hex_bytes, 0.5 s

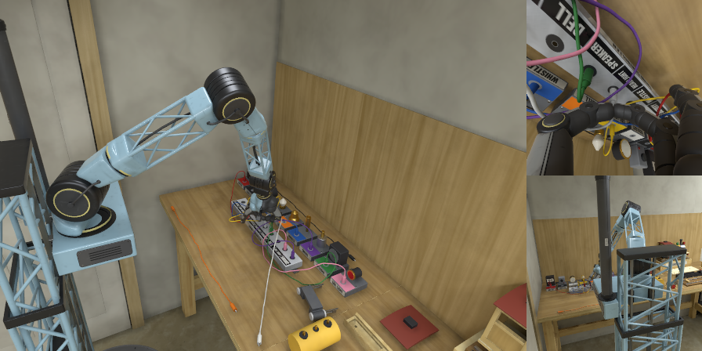R 51 899 1265, 8 93 35, -96 -2 28, 0, tips 0 -11 158, 30 94 176, 0 6 162, -30 94 176. Base. Camera 973, 2 47 88, 100 -5 0

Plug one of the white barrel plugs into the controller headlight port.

7EA7FF7D6800800800FF28008077FC8008008008008027F9800800800800800800
